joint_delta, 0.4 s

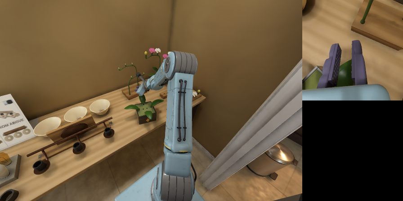R joints 42 38 18 102 79 38 22, 658 -198 187, 79 31 -53, 50 -83 26, 18. Torso joints 480. Camera 9 136 695, 61 -43 -66, -58 -82 0

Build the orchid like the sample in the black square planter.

R461624509343584492672500
